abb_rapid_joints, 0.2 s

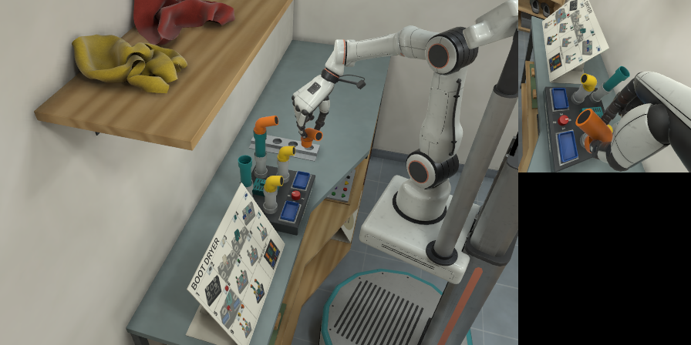R joints 23 1 119 20 76 -129, 490 -38 297, 2 -2 -100, 43 90 -1, 15, tips 22 41 176, 22 92 177, 9 64 89, -15 60 80, -31 59 73. Torso joints 584. Base. Camera -90 1134 1283, 42 -61 -67, -83 -55 -2
MoveAbsJ [22.9,0.6,118.8,20.1,75.7,-128.9], vmax, fine, tool0;
g_MoveTo 15.4;
Set_thumb [21.6,41.1,176.2];
Set_index [22.3,91.9,177.5];
Set_middle [9.4,63.7,89.2];
Set_ring [-14.6,60.4,79.8];
Set_little [-31.0,59.1,72.5];
Set_torso [583.7];
Set_base [0.0,0.0,0.0];

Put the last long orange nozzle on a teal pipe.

MoveAbsJ [16.0,1.5,115.3,17.5,80.8,-129.9], vmax, fine, tool0;
g_MoveTo 0.0;
Set_thumb [24.4,67.6,168.1];
Set_index [26.1,66.7,169.3];
Set_middle [9.4,63.1,89.6];
Set_ring [-14.9,60.8,79.3];
Set_little [-30.2,58.7,73.1];
Set_base [0.1,0.0,0.0];
